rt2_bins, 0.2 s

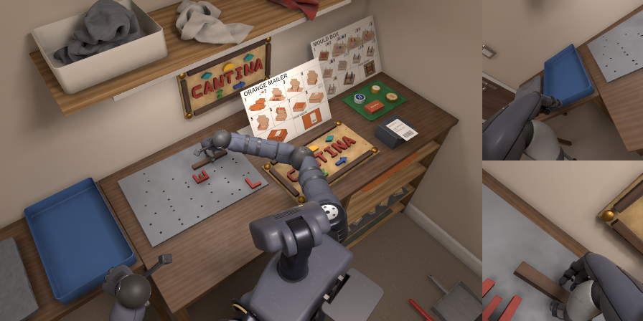R 686 -292 35, 0 0 -100, 97 -26 0, 17, tips 15 25 124, 15 69 125, 7 43 74, -10 41 66, -22 39 60. L 360 300 253, 0 0 -100, -100 0 0, 96, tips 15 12 123, 21 -106 124, 4 -106 125, -13 -107 122, -28 -104 102. Base. Camera -139 368 1246, 45 -46 -76, -74 -67 -3

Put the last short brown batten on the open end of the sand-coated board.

0 128 128 125 128 128 128 211 128 128 128 128 128 128 128 128 128 128 128 128 128 128 128 128 128 128 128 128 128 0 128 128 128 128 128 128 128 128 128 128 128 128 128 128 128 128 128 128
